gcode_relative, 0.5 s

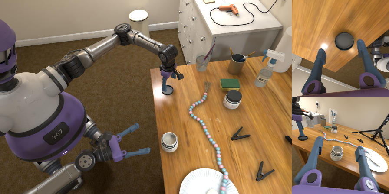R 551 199 943, 43 90 -9, 90 -44 -7, 92. L 406 576 824, -1 6 -100, 10 -99 -6, 88. Camera 808 16 1599, -45 42 -79, 76 65 -9

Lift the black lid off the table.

T1 G91 G1 X6.8 Y12.1 Z-17.2 A2.2 B-4.7 C0.0 S92.0
T2 G91 G1 X-2.4 Y-9.7 Z-18.8 A-2.4 B-0.3 C3.3 S88.4
